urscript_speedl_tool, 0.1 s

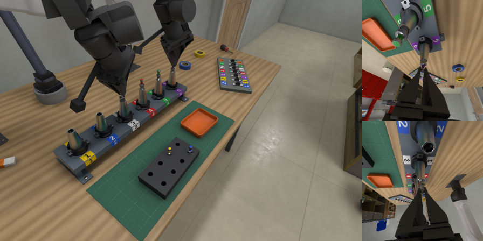R -139 322 438, 17 83 53, -95 0 31, 10. L -1 320 633, 41 90 16, -36 0 93, 9. Camera 472, 6 69 72, 100 -9 0

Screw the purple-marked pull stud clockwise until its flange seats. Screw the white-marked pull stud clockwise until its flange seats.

speedl(in_tool([0.000, 0.002, 0.001, 1.04, 0.01, 1.57]), a=5) # right
rq_move(255) # right
speedl(in_tool([0.001, 0.004, 0.000, 0.88, 0.00, 1.85]), a=5) # left
rq_move(255) # left
